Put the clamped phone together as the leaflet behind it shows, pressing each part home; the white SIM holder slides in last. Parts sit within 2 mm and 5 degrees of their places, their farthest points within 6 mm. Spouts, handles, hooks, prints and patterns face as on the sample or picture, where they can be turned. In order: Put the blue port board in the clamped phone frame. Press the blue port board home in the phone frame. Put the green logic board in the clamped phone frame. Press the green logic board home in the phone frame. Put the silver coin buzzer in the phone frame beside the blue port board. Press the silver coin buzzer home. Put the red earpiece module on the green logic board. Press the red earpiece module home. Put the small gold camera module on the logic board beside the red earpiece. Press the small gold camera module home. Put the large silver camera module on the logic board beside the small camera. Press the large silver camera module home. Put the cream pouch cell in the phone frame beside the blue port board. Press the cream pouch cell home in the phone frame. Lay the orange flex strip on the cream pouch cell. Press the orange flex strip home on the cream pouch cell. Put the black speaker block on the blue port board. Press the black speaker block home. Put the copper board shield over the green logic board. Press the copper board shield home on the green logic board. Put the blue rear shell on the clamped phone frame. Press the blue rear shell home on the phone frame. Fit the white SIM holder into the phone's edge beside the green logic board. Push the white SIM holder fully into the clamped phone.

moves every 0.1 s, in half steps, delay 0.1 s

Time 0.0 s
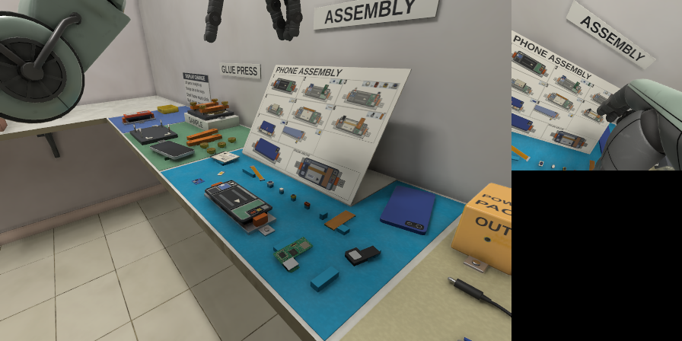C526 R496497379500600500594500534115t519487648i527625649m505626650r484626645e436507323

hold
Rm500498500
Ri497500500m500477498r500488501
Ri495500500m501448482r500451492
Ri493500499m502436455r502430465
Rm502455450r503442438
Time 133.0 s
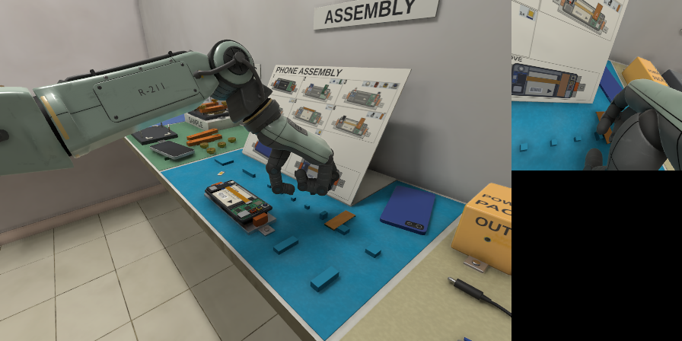C526 R520569357500600501598500482013t522534629i523579631m508553589r487549580e426515303

R540500485498558500500
R540500485498558500500
R540500485498556500500
R538502486498554500500
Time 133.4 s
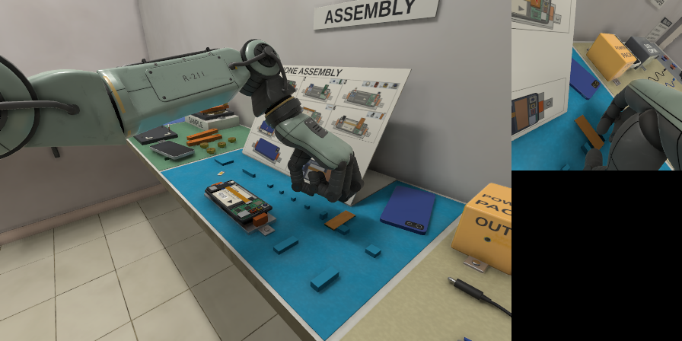C526 R529570354500600501581500441013t522534629i523579631m508553589r487549580e438510313

R534508489500548500500
R527514490500536500500
R515514493498520500500
R504512497498508500500
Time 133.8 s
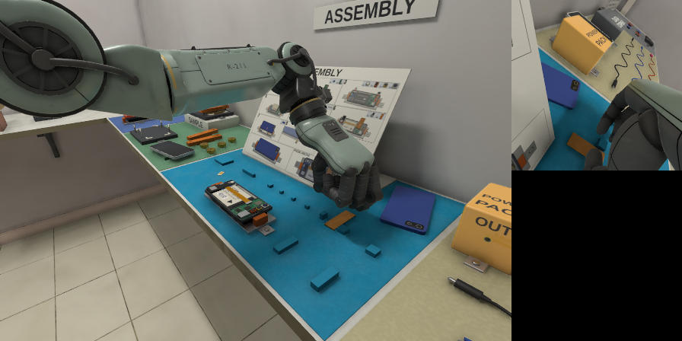C526 R536572351500600500558500418013t522534629i523579631m508553589r487549580e449503320

R500508500
hold
hold
hold
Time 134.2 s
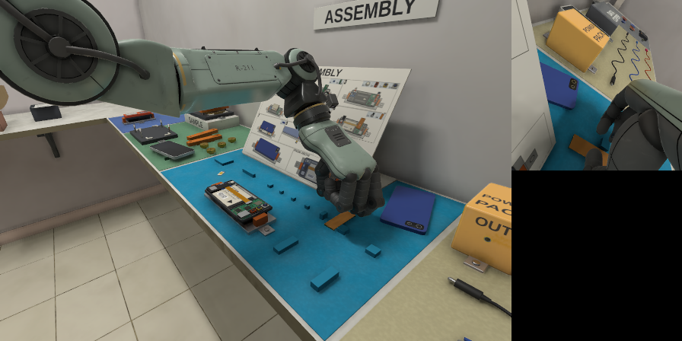C526 R536573351500600500556500417013t522534629i523579631m508553589r487549580e449503321

R500506500
R500514500
R502522500
R502526500
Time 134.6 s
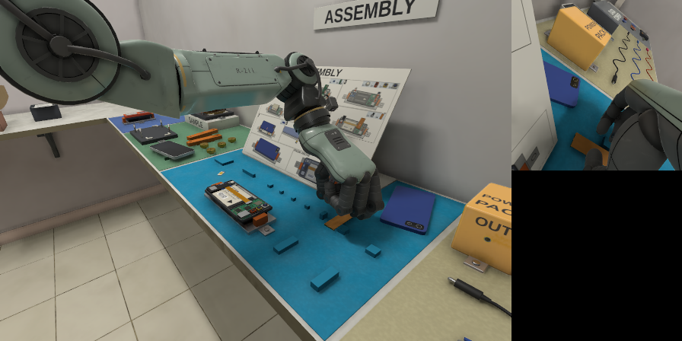C526 R536576351500600500556500417013t522534629i523579631m508553589r487549580e450502321

R500522500
R500516500
hold
hold
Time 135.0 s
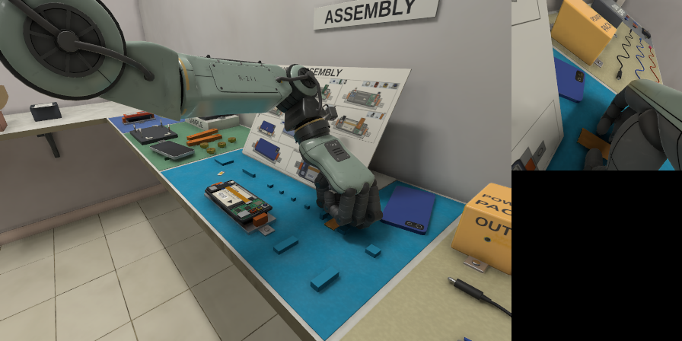C526 R536580351500600500556500417013t522534629i523578631m508553589r487549580e451501322

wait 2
Rt500504500i501496500
Rt500505500i501495500
R500500500i501495500
Ri500495500
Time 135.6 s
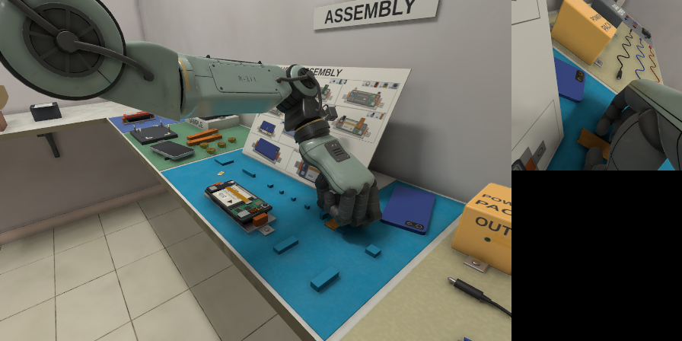C526 R536580351500600500556500417007t522538629i524575631m508553589r487549580e451501322

Rt500497500i500495500
Rt500498499i500499499
Rt500501498i500498498m500500499r500500499
Ri500498498m500500496r500500496
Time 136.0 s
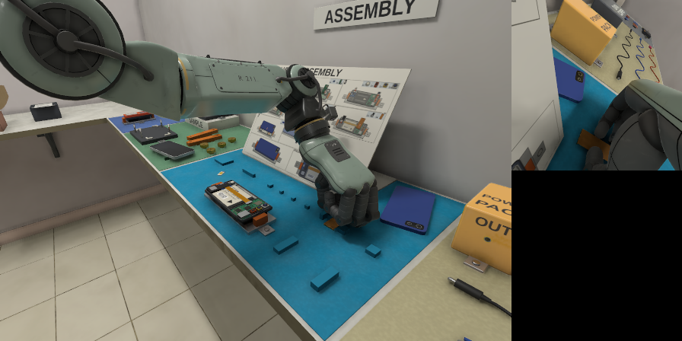C526 R536580351500600500556500417007t522536629i524571631m508553589r487549580e451501322

R500492500t500503499i500497499
R500480500t500503499m500500496r500500496
R486464501500502500500i501496499m500500496r500500497
R462448504r500501497
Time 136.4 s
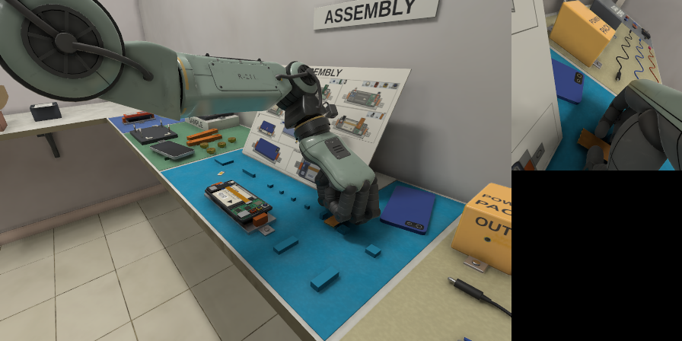C526 R536577351500600500556500417006t522537628i524571630m508553584r487549575e449503321

R436452507500502500500t501504499m500500498
R413472512
R401490513500502500500
R399498513
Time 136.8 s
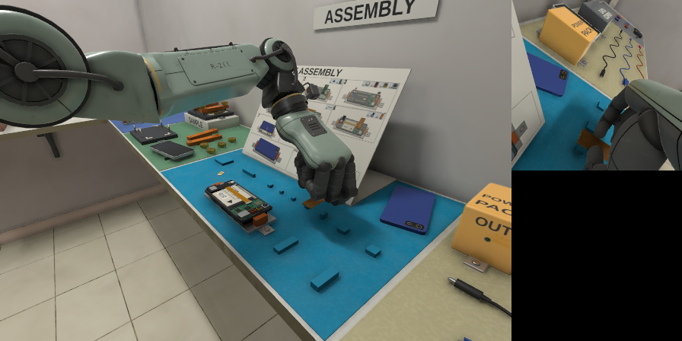C526 R521568353501600500555500416005t522537629i525571631m508553582r487550573e436509316

R402502512498502502500
R410502511498502502500
R426504509500502502500
R442508508500502502500
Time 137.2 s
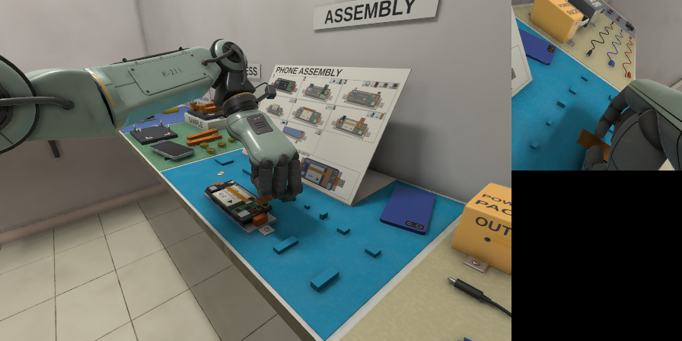C526 R501568356501600500554500416005t522537629i525571631m508553582r487550572e426513311

R460512506
R480514504
R492512500
hold
